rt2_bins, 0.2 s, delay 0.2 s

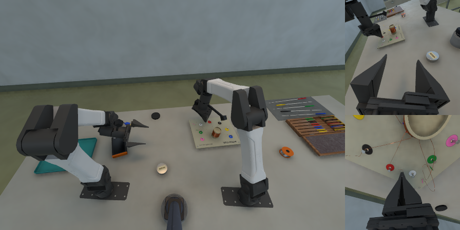R 443 -174 37, 4 4 -100, -78 62 -1, 0. L 265 146 129, 6 -94 -33, -90 9 -42, 75. Camera -81 3 645, 68 3 -73, 4 -100 0

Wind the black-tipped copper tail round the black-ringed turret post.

0 135 133 127 132 119 106 255 128 128 128 128 128 128 0
